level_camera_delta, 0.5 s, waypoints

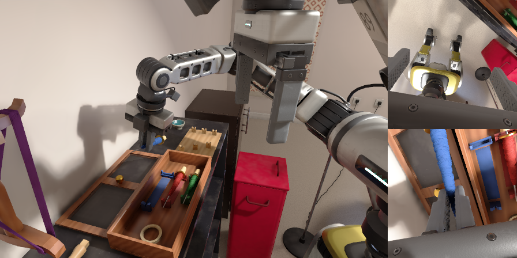R -131 332 533, -21 97 14, 89 24 -39, 9. L 84 123 283, 0 100 0, -14 0 99, 110. Base. Camera 469, 0 47 88, 100 0 0

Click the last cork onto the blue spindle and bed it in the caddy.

R524558443528493482491 L500500500
